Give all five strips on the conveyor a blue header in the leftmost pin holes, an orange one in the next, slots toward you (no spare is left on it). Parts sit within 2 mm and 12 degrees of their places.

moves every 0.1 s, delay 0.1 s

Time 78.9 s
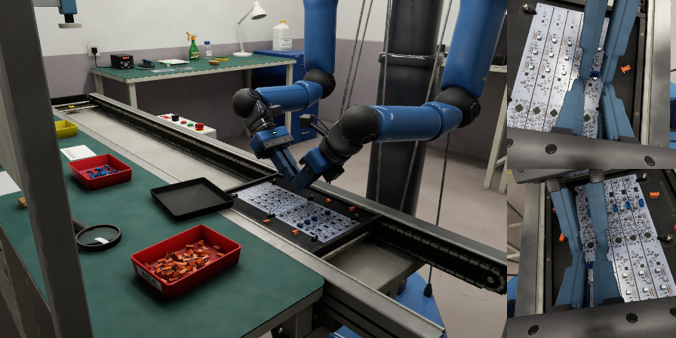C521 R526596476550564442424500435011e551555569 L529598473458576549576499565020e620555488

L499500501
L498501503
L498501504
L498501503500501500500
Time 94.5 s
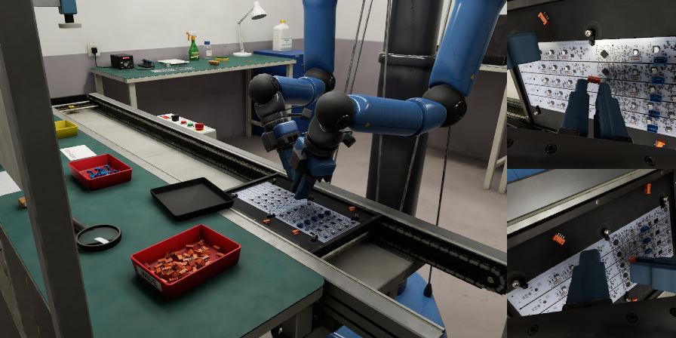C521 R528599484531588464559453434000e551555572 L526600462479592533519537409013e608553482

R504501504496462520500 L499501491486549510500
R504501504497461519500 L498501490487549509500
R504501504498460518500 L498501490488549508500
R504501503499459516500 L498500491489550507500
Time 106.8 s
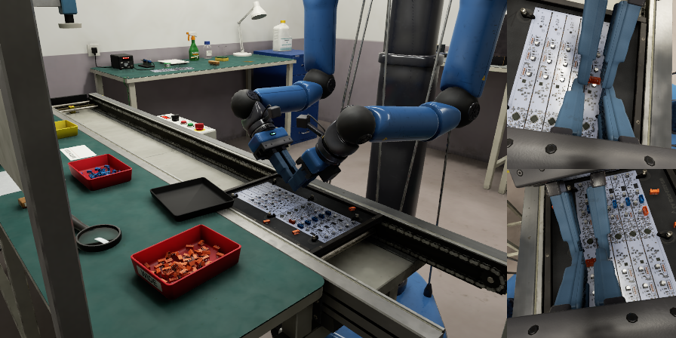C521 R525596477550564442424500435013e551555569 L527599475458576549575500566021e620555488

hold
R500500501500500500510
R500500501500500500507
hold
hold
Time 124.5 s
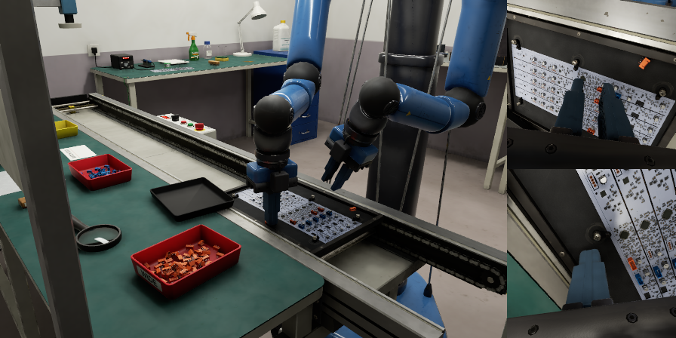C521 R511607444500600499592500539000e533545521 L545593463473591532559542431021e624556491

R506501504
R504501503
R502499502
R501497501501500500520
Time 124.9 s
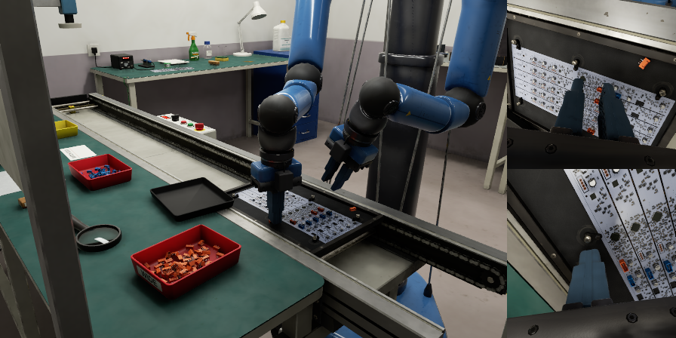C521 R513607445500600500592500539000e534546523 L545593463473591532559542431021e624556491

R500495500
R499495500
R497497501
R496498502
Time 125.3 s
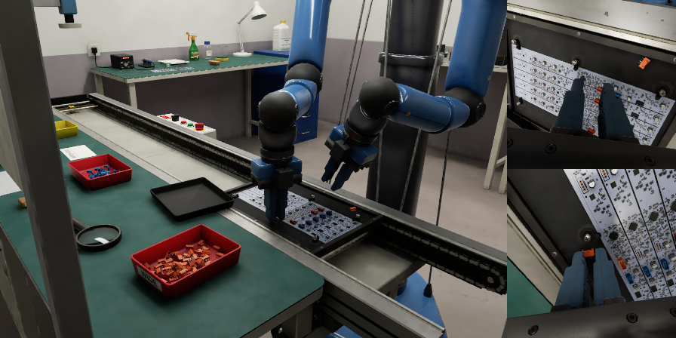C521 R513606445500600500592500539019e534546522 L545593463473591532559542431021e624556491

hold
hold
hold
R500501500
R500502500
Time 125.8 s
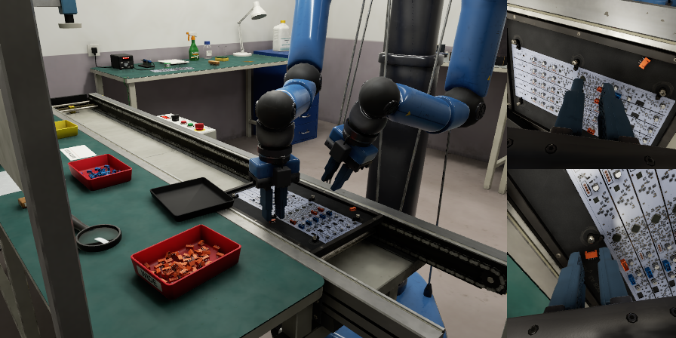C521 R512605446500600500592500539020e534546523 L545593463473591532559542431021e624556491

R500503500
R500505500
R500504500
R500503500500500500480
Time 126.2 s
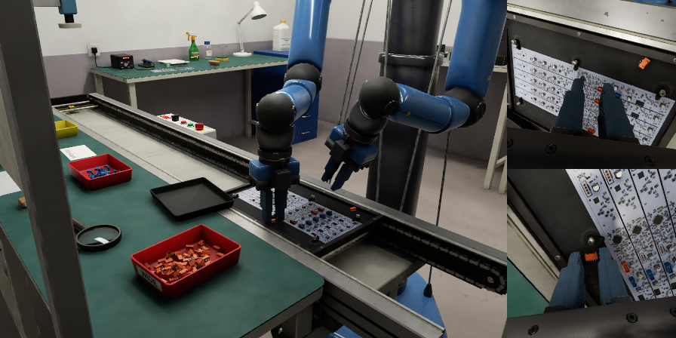C521 R512607446500600500592500539020e534546523 L545593463473591532559542431021e624556491

hold
hold
hold
hold
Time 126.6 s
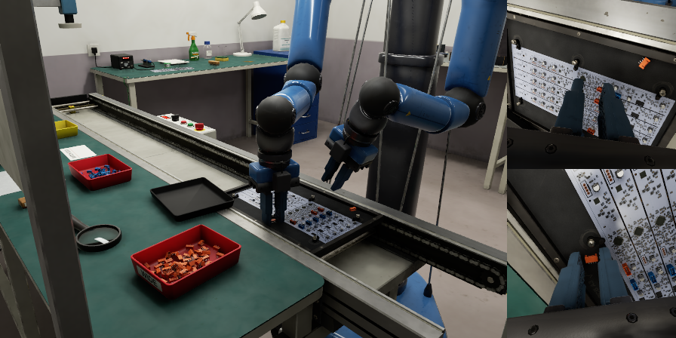C521 R512608446500600500592500539016e534546523 L545593463473591532559542431021e624556491

hold
hold
R500498500
R500496500
R500492500
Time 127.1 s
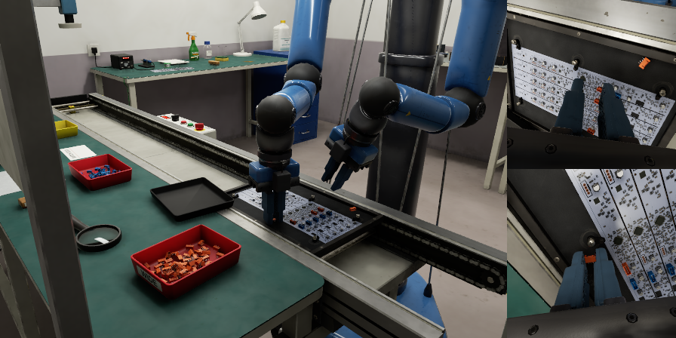C521 R512607446500600500592500539013e534546523 L545593463473591532559542431021e624556491

R500489501499502499500
R502487504497510497500
R504487508496520495500
R505491513495532492500
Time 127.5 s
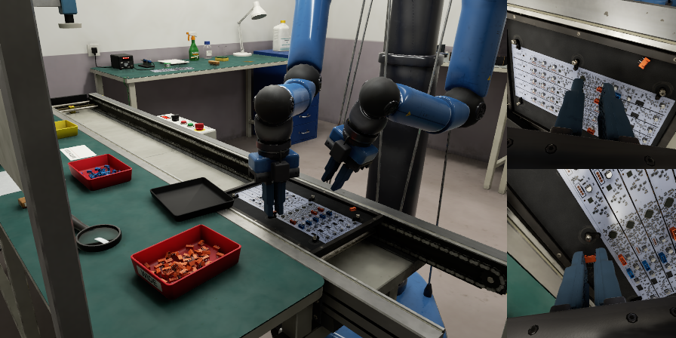C521 R513602447503600496597498524013e534548526 L545593463473591532559542431021e624556491

R507495517494541488500
R508497519494546485500
R508497519495547483500 L500499501500499500500
R508498518497546481500 L498500501502494499500
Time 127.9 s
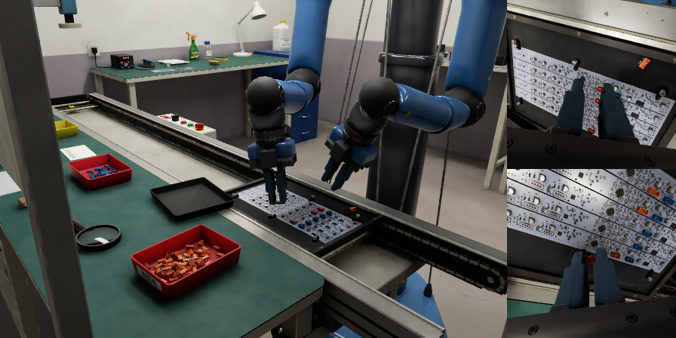C521 R515600454515597483593480468013e535552536 L545593463473591532559542431021e624556491

R508498518499546479500 L496502502506488497500
R508498518501545477500 L493503504510479494500
R508498518503544475500 L490503505514470492500
R508498518504542473500 L488504506518464490500
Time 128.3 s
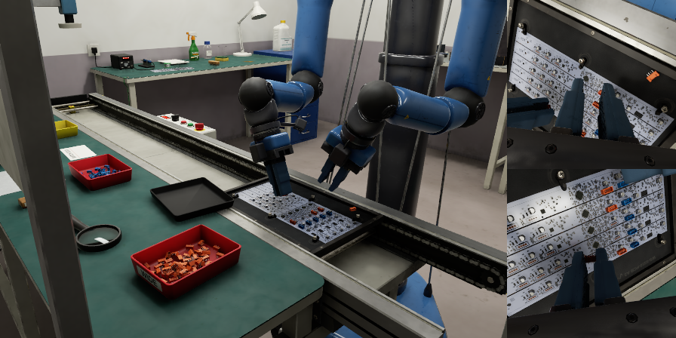C521 R519599462529590466541457420013e539555551 L543594465470589535577544453021e624556490

R508498518505541471500 L487504506520462488500
R508498519507540469500 L487505506521461486500
R508498518509538468500 L487505507522462486500
R508498517510534468500 L487504507522464486500
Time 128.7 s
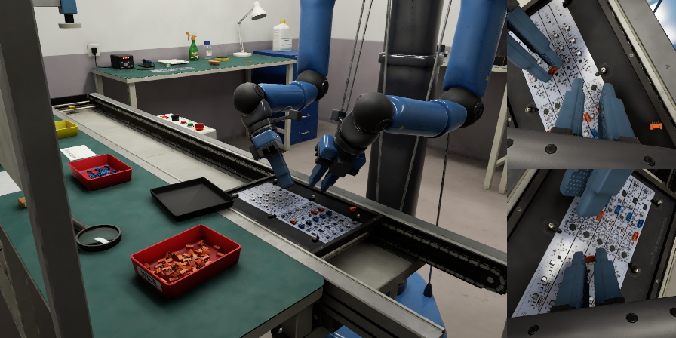C521 R522598470542577452467464413013e545556562 L537596467464583542593532517021e622556489

R508498516509530470500 L487504507521467486500
R506499512507522476500 L487503509517474489500
R503499508505514484500 L488502510512482492500
R501500504503506492500 L491501508506491496500
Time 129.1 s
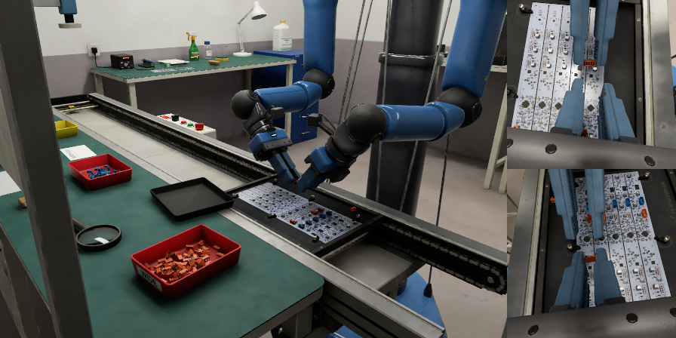C521 R525597477550564442425498434013e551555569 L530598471458577548577502563021e621555488

R500500501501502498500 L495500506502497499500
R500500499
hold
L500500500
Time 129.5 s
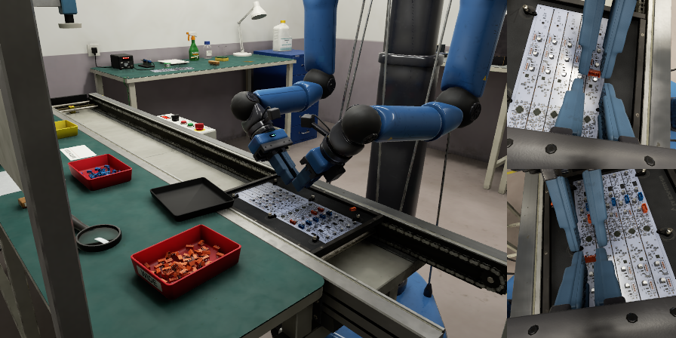C521 R525597477550564441424500435013e551555569 L529598473458576549576500565021e621555488

hold
hold
L499500501
hold
L498501502500500499500
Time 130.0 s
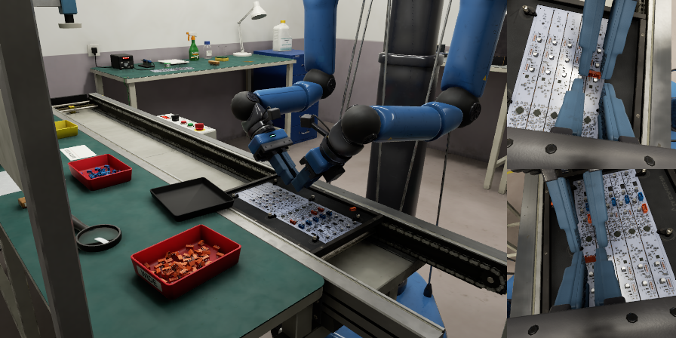C521 R525597477550564442424500435013e551555569 L529598473458576549576500565021e620555488

L497502503
L498501503
L499500502500500500479
L499500501
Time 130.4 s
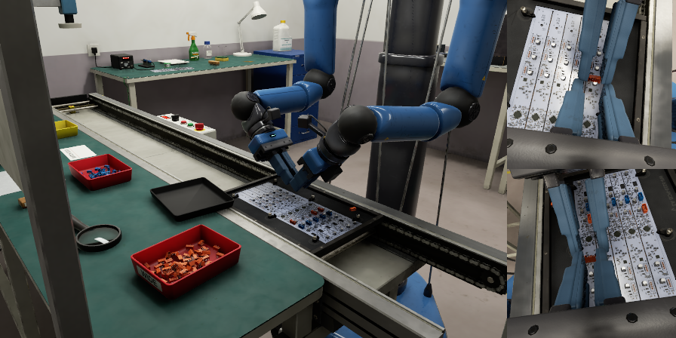C521 R525597477550564442424500435013e551555569 L528599474458577549576500565021e620555488

hold
hold
hold
hold
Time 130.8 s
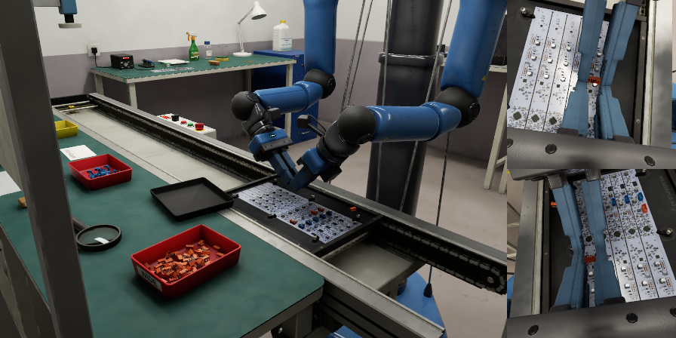C521 R525597477550564442424500435013e551555569 L528599474458577549576500565013e620555488

R500500501500500500510
R500500501500500500505
hold
hold
L501500500499501500500
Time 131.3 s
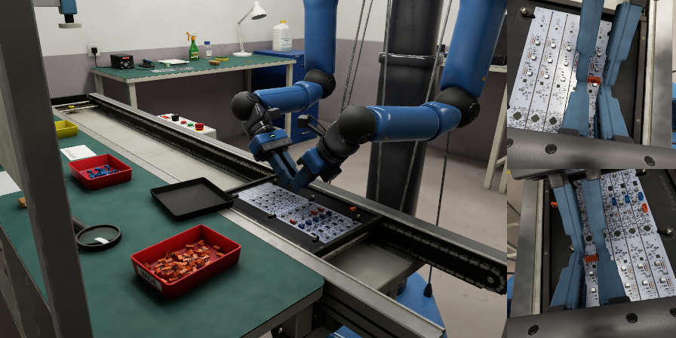C521 R525598477550564442424500435018e552555569 L528599474458577549576500565013e620555488

R500499500 L502500498499502501500
R499498501 L502500497498504502500
R498498502500499502500 L503500494492512505500
R498497503499497504500 L503500492486522510500
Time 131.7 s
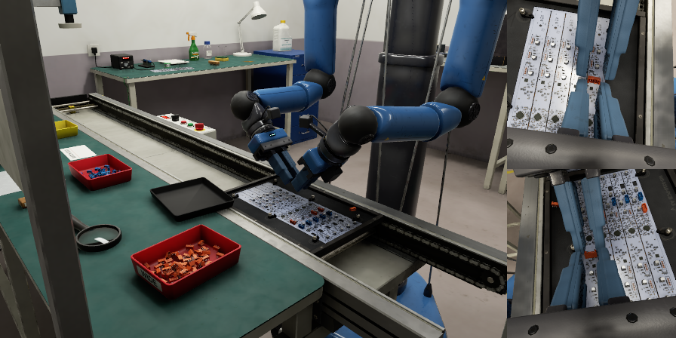C521 R525597477550564442424500435018e552555569 L528599473459577548579504561013e620555488

R497497504497494507500 L501500492481531514500
R495497504496490511482 L500501492478538516500
R495497505495486516500 L500500492478542516500
R495497505495483520500 L500501492478543516500
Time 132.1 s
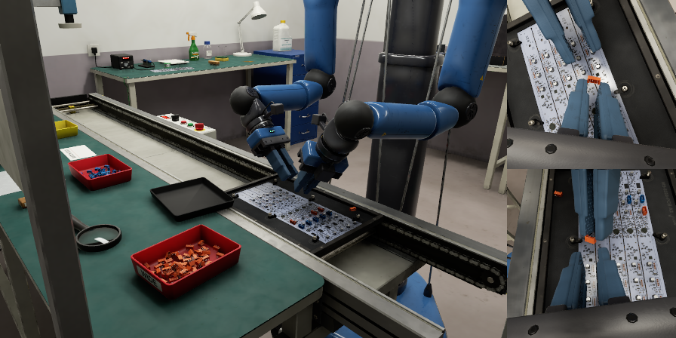C521 R523596479547568444433486427018e552555569 L529599470465583544593534510013e617555487

R495498505495480522500 L500501492479544516500
R494498506494478523500 L500500492480545515500
R494498506495477522500 L500500493481546513500
R494498505496477521500 L500501493481547513500
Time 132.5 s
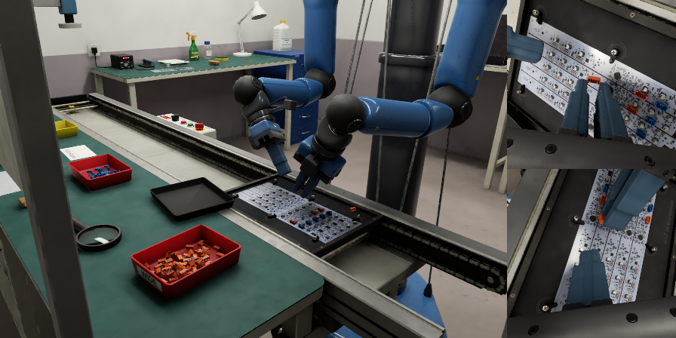C521 R521595482539578451468462413000e552555569 L529600466473588538566546441013e614554485

R494497505496476521500 L500501492483547512500
R494498505497475520500 L500500492484547511500
R494498505498475519500 L500500492485548510500
R494498505499474519500 L501501492486549509500
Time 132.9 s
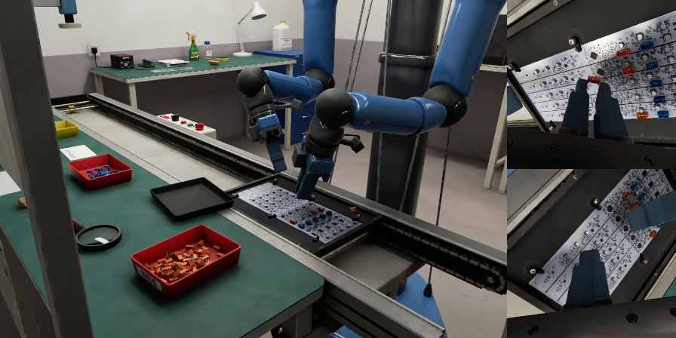C521 R518594484528588461520455413000e550555569 L529600462483594530491529405013e609553483

R495498506499474519500 L500501492488549509500
R495498505500473518500 L500501492489549508500
R494498506501473516500 L500501492490550507500
R494497505502472516500 L500500492490550506500
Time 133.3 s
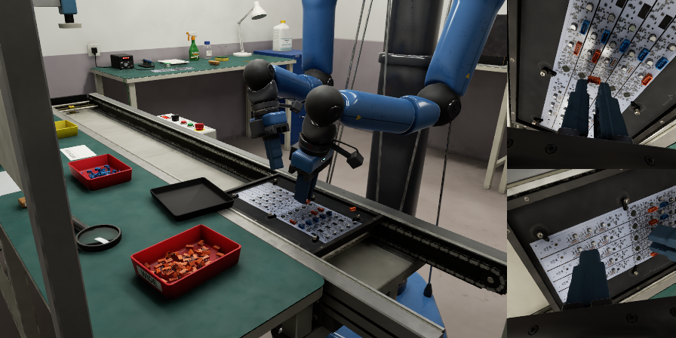C521 R515593487517594470564466431000e549555568 L529601458491597523425509435013e605552481

R494498505503472516500 L500500492492550505500
R494498506504472515500 L500500492493551504500
R494498506504471513500 L500500492494551503500
R494498505505471513500 L500501493495551502500
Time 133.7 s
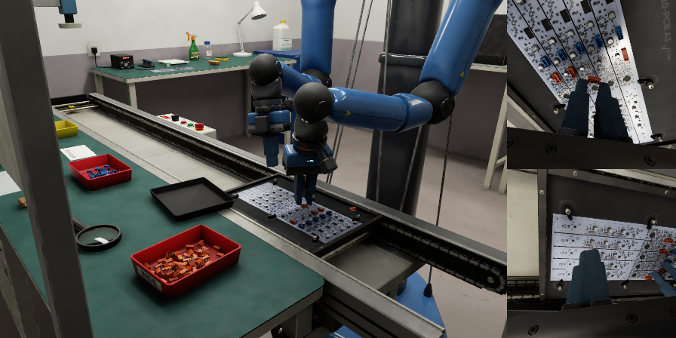C521 R512592489506598480593487464000e548556567 L529601455500599516400500505013e601551480

R495498505506472512500 L499501492497550502500
R495498505506473511500 L500502493498547501500
R495498504506476509500 L500505494499538500500
R496498504506481507500 L500508496499526499500
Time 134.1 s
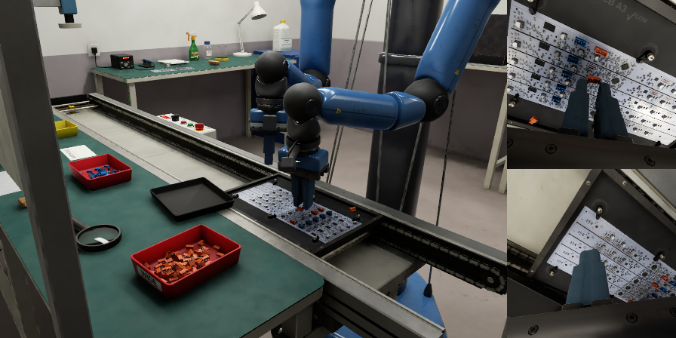C521 R510592491497599489600503500000e547556566 L529602452507599510422499563013e598549479

R498499503504487505500 L500508498499513500500
R499500502502492503500 L500506500500505500500
R500500501501496501500 L501503501500501500500
hold
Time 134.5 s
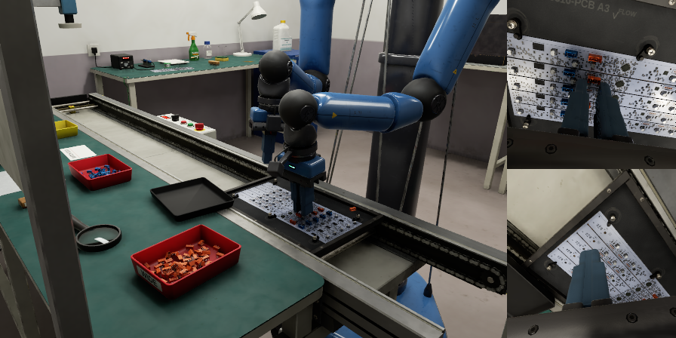C521 R509591492492599493598509518000e546556566 L529605451509599508435500576013e596549479

L500500500
hold
hold
L501501499
L501502498
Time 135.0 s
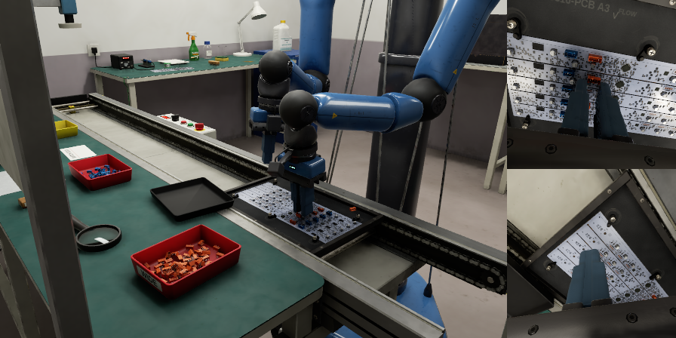C521 R509591492492599493598509518000e546556565 L529605451509599508435500576013e596549479

L501503499
L501502499
L501501500
L500501500
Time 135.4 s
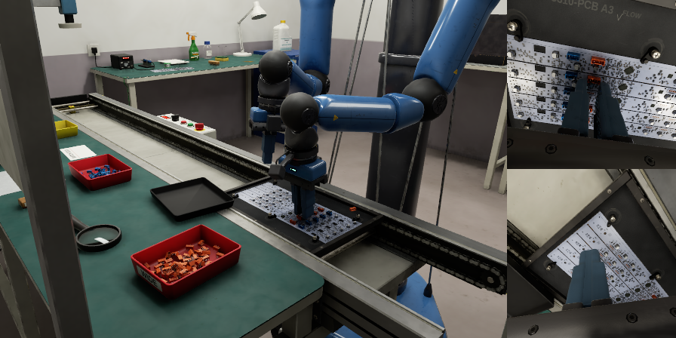C521 R509591492492599493598509518000e546556565 L529606451509599508435500576013e597549479

L500501501
L500501500
hold
hold
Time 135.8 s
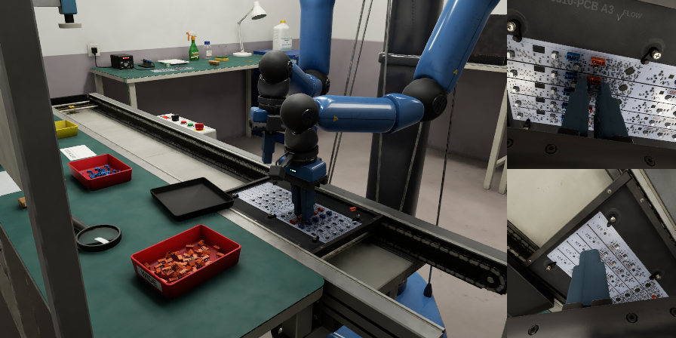C521 R509591492492599493598509518000e546556565 L529607451509599508435500576013e597549479

hold
L500500500500500500510
L500500500500500500503
R501500499500503500500 L500499500
R504500497500508499500 L500498500
R509501493499516498500 L501495501
R513503489498526498500 L502491501500499500500
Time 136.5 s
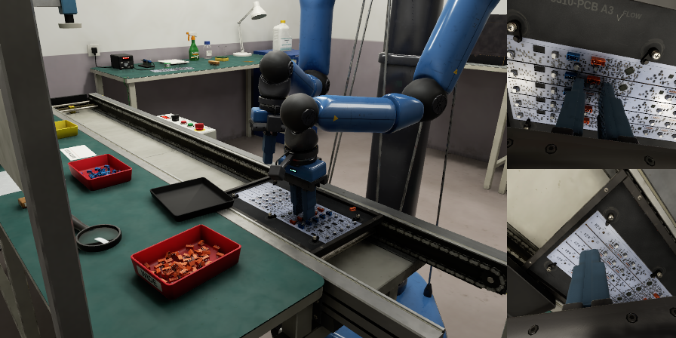C521 R510591491492599493599508513000e546556565 L529606451509599508435500576018e597549479

R517504486498534497500 L505488500500493501505
R521504485498540496500 L513487500500484502500
R522504484498543496500 L523488501501473503500
R522504484499543497500 L533490502502462504500
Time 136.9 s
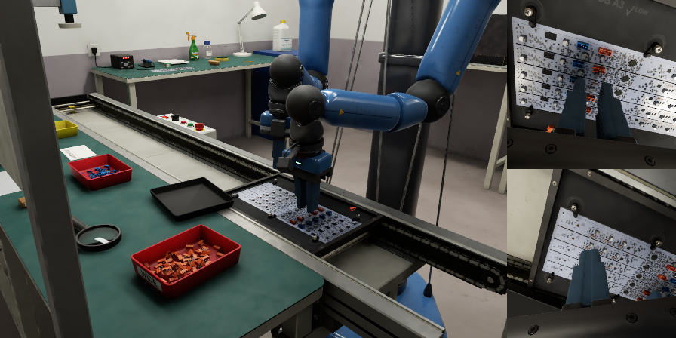C521 R517593486494600494593504465000e545556562 L532602451507599508426499567021e600550480

R522504484499543497500 L538492502504455504500
R522504484498543497500 L540494502506453504500
R522504483498543497500 L540495502508452503500
R522505483499543497500 L540494502510452502500
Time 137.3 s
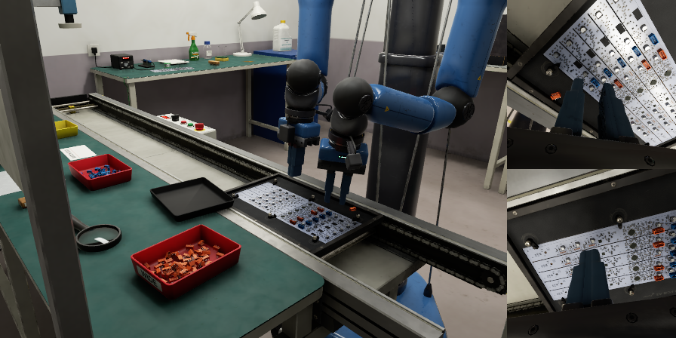C521 R527595478495600496553500415000e544556557 L548598452493599514401491509021e618555487

R522505484499543497500 L540494502512453501500
R522504484499543497500 L540495502514454501500
R522504484499543497500 L539495502515456500500
R521504484499543498500 L537494502516458499500
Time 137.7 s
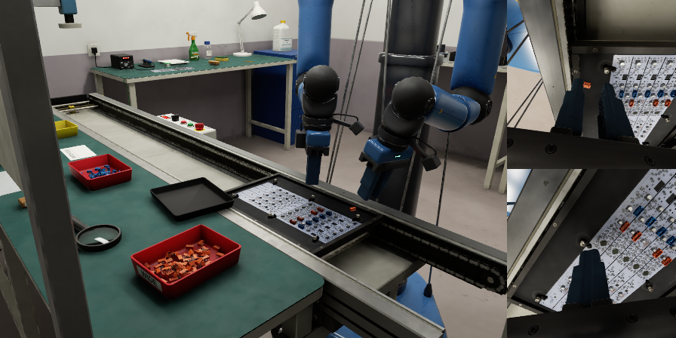C521 R537597471497600498490497401000e544555551 L565595453477595521420493440021e632556498

R521505484500544498500 L530495502514465499500
R522505483500543498500 L520497502510477499500
R520505484500540498500 L511499501506487499500
R517506487500536499500 L505500500503495499500
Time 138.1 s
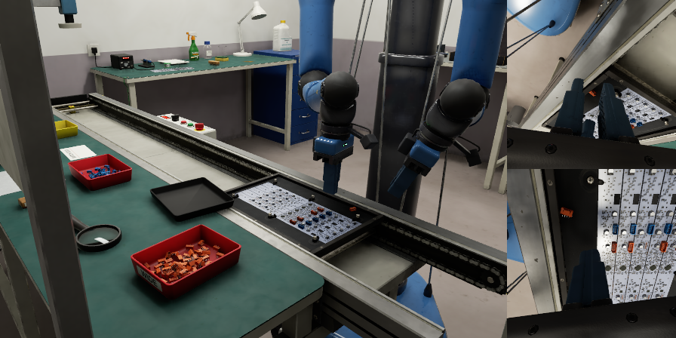C521 R547600464498600499432498427000e545554543 L579593454465590525461510409021e636554508

R513508490500527499500
R508509494500517499500
R504508497500509499500
R502507499
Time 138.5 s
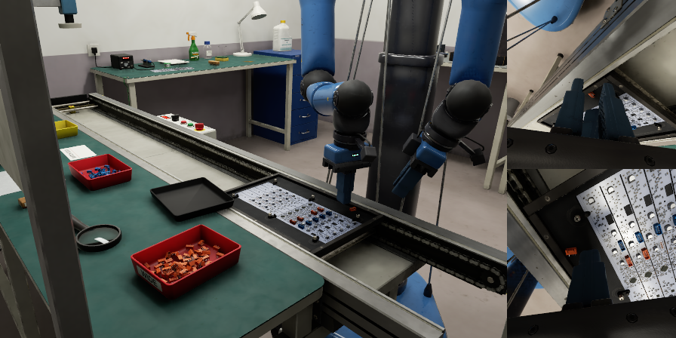C521 R552603459500600500408500461000e546553539 L580593453465590526465512407021e636554509

R500504500
hold
hold
R500500500
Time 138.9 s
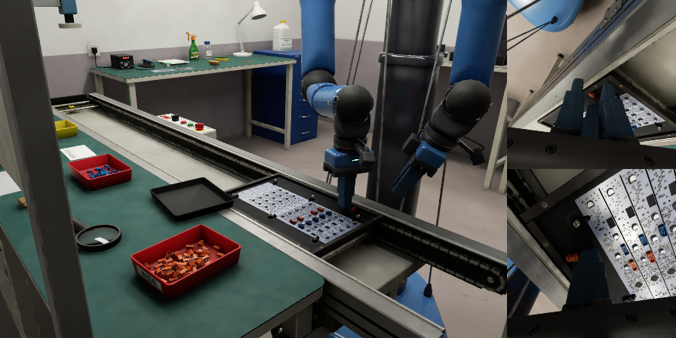C521 R553605459500600500407500464000e546553538 L580593454465590526465512407021e636554509

hold
R502500500
R504501499
R507502498
R510502498
R511502498500499500500
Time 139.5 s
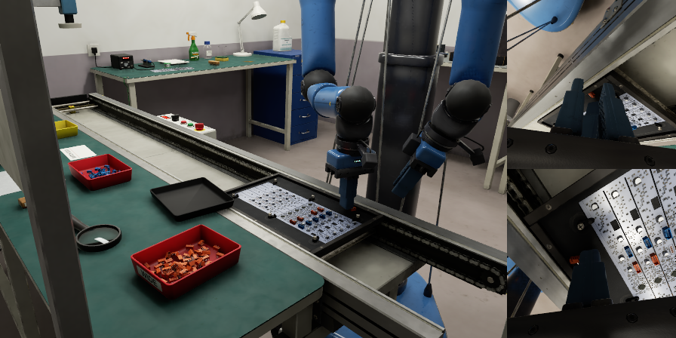C521 R554606459500600500407500464000e547553538 L580593454465590526465512407021e636554509

R509502498
R505502499
R502503500
R500503499
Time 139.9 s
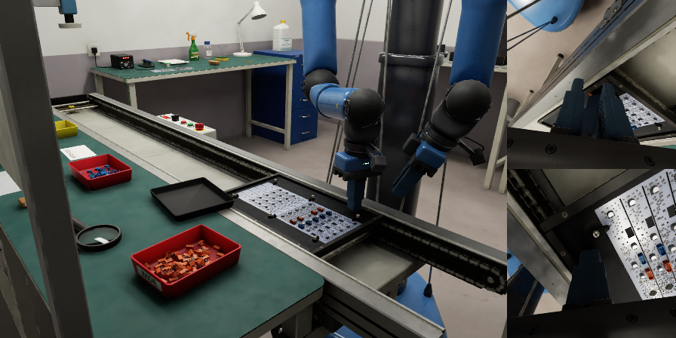C521 R558607458500600500407500463000e548552537 L580593453465590526465512407021e636554509

R498502498
R496501497
R494501496
R493501495
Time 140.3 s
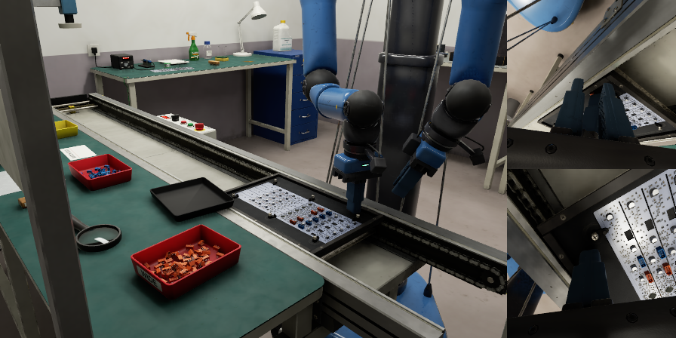C521 R557607457500600500407500463000e548552536 L580593454465590525465512407021e636554509

R492501494
R493501495
R496501496
R498500498
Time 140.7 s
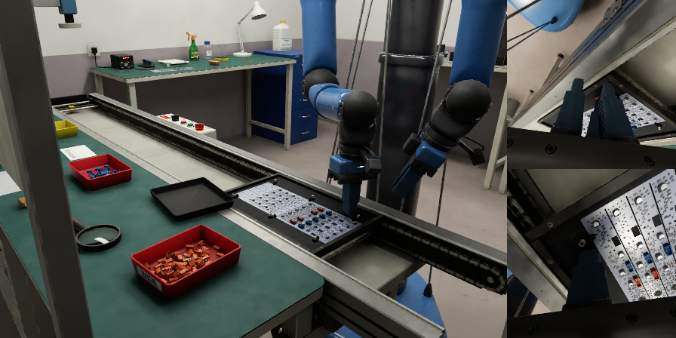C521 R555607455500600500407500463000e547552534 L580593454465590525465512407021e636554509

R498498499499500500500
R499496500499500500520
R500494502
R501495506
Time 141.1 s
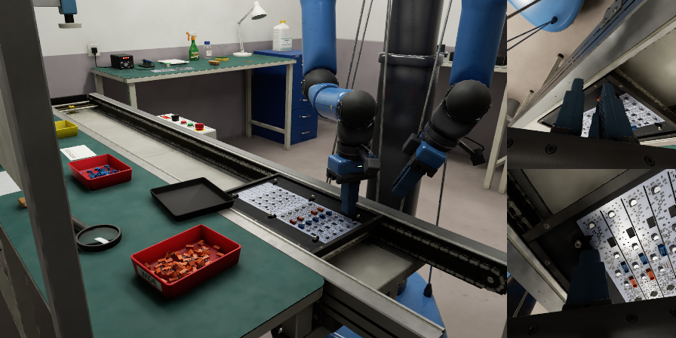C521 R554606454500600499407500463000e547552535 L580593453465590526465512407021e636554509

R501498509
R501500508
hold
hold
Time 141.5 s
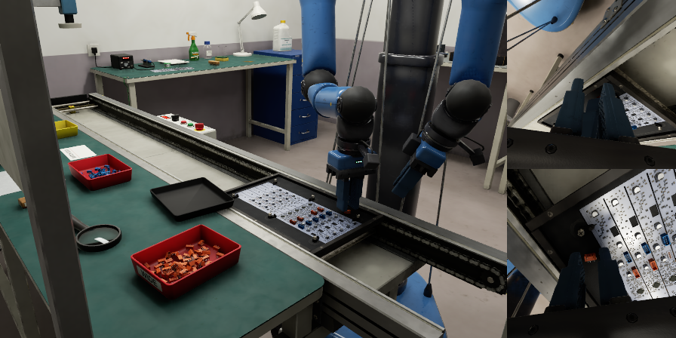C521 R554605457500600499407500463020e547552537 L580593454465590525465512407021e636554509

hold
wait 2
R500501500
R500502500
R501503500
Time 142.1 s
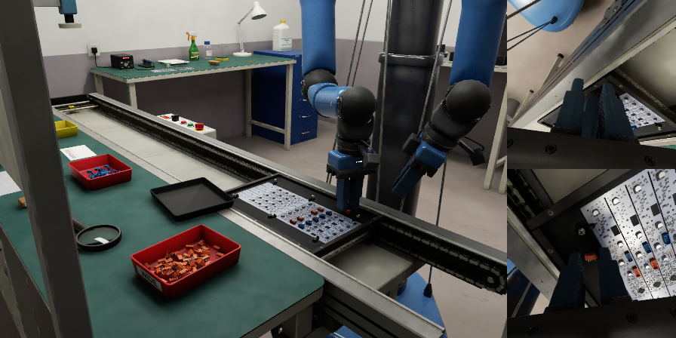C521 R554606457500600499407500463020e547552537 L580593454465590526465512407021e636554509

R501504500
R500504500500501500500
R500503501500501500480
hold
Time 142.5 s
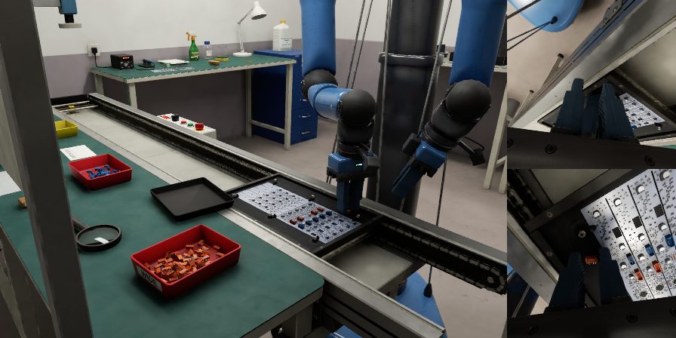C521 R554607457500600499407500463020e547552537 L580593453465590526465512407021e636554509

hold
R500500500
hold
R500499500
R500497500 L499500500500499500500
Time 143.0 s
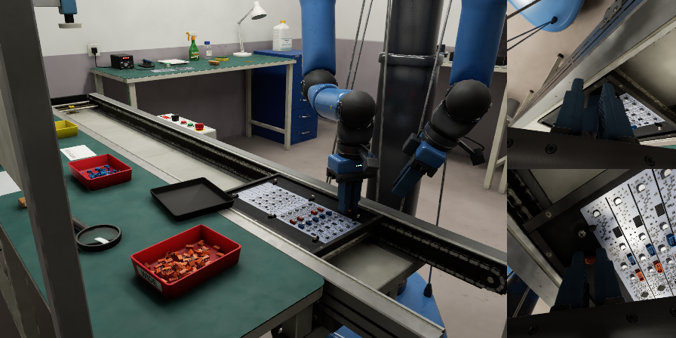C521 R555608457500600499407500464013e547553537 L580593454465590526465512407021e636554509

R500492500 L495500501503493498500
R499487501499499499500 L490501503508486496500
R493485504496497496500 L481502506513475493500
R487487508492496493500 L474502509518464490500
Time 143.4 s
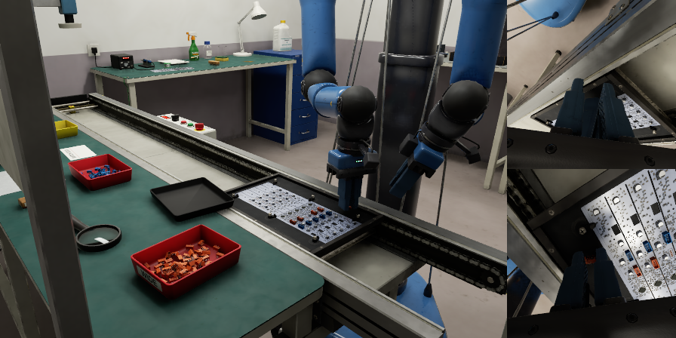C521 R554604458501600499407500463013e547553538 L578594454465590527475519405021e636554508

R480491513487494490500 L470502511522459488500
R475494517483492488500 L468502511523457487500
R474495519481492487500 L468503511524456485500
R474496519480492487500 L468503511525457484500
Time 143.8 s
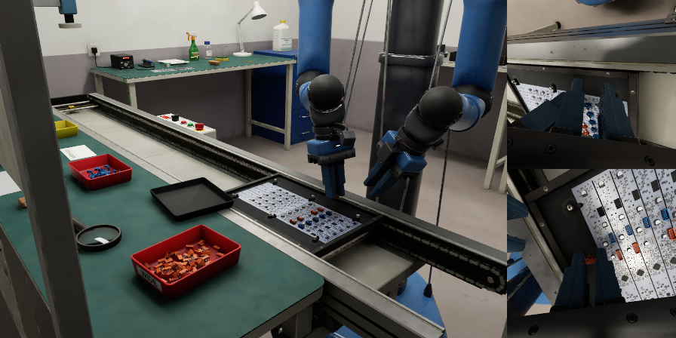C521 R546600463516597481411506454013e544555552 L565595458463587533535546418021e635555502

R473496518479492487500 L468503511525457483500
R473496517479492488500 L468503510525457483500
R474497517480492490500 L468503510525458482500
R477497516481493491500 L468503511525459481500
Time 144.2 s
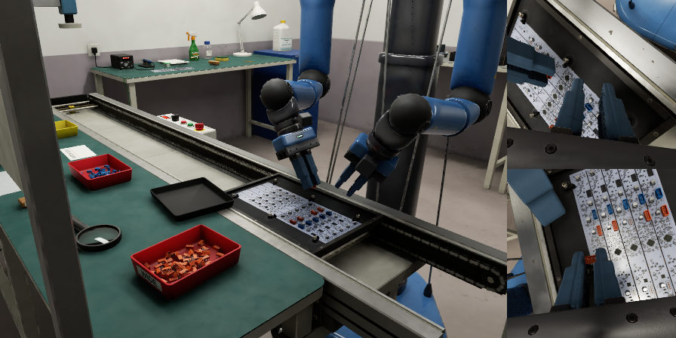C521 R534598471538582456419506441013e548556568 L551596463461583540584550478021e630556496

R482497512485496493500 L469503511525460480500
R488498507490498496500 L470502511525462480500
R495500503495498498500 L472502511520469483500
R499500501 L477501511515477488500
